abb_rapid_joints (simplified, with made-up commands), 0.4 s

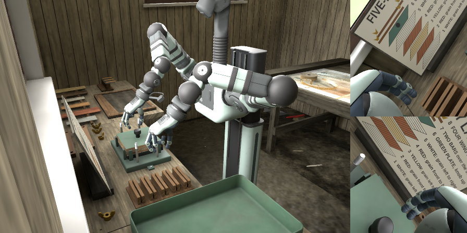R joints 142 2 59 110 58 -6 12, 469 -4 136, -2 -7 -100, 100 2 -2, 39, tips 13 14 105, 20 65 105, 5 65 106, -9 34 55. L joints 145 64 59 116 69 -5 -48, 477 292 178, -1 0 -100, -98 18 1, 32, tips 13 -17 104, 20 -62 105, 5 -62 105, -8 -34 55. Torso joints 618. Base. Camera 757 994 611, -40 -83 -40, -90 44 -3
T_ROB_R: MoveAbsJ [141.9,1.6,58.8,110.1,58.2,-5.7,12.0], v10, fine, tool0;
T_ROB_R: g_MoveTo 38.6;
T_ROB_R: Set_thumb [12.6,13.6,104.5];
T_ROB_R: Set_index [20.0,64.9,105.1];
T_ROB_R: Set_middle [5.1,64.7,105.6];
T_ROB_R: Set_ring [-8.7,34.0,55.1];
T_ROB_L: MoveAbsJ [144.6,64.0,59.2,115.8,69.0,-5.2,-48.3], v10, fine, tool0;
T_ROB_L: g_MoveTo 31.6;
T_ROB_L: Set_thumb [12.8,-17.4,104.1];
T_ROB_L: Set_index [20.0,-61.6,105.3];
T_ROB_L: Set_middle [5.1,-61.6,105.4];
T_ROB_L: Set_ring [-8.4,-33.9,55.3];
Set_torso [618.4];
Set_base [0.0,0.0,0.0];

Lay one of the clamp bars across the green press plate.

T_ROB_R: MoveAbsJ [137.8,13.9,49.5,103.5,52.6,-2.9,-5.4], v300, fine, tool0;
T_ROB_R: Set_thumb [12.6,13.7,104.5];
T_ROB_R: Set_index [19.6,65.4,105.1];
T_ROB_R: Set_middle [5.1,64.8,105.6];
T_ROB_R: Set_ring [-8.7,34.0,55.2];
T_ROB_L: MoveAbsJ [144.6,64.1,59.2,115.8,69.0,-5.2,-48.4], v10, fine, tool0;
T_ROB_L: g_MoveTo 31.5;
T_ROB_L: Set_thumb [12.9,-17.7,104.1];
T_ROB_L: Set_index [19.4,-60.9,105.3];
T_ROB_L: Set_middle [4.8,-61.4,105.4];
T_ROB_L: Set_ring [-8.4,-34.0,54.9];
